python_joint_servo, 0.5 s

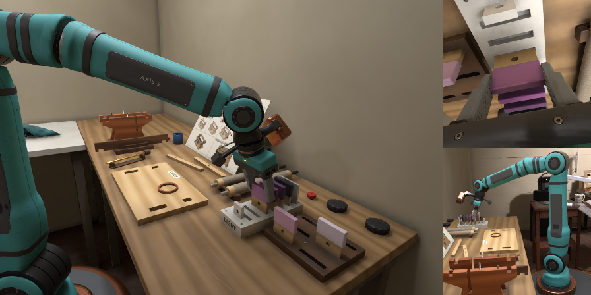R joints 16 -4 114 11 56 -36, 641 -125 81, 29 8 -95, -27 96 0, 61. Camera 371 -659 386, 28 91 -31, 96 -29 2
arm.servo_j([0.272, -0.076, 1.987, 0.195, 0.970, -0.635])
arm.gripper.move(0.061)

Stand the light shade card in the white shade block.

arm.servo_j([0.272, -0.075, 1.987, 0.195, 0.970, -0.635])
arm.gripper.move(0.076)
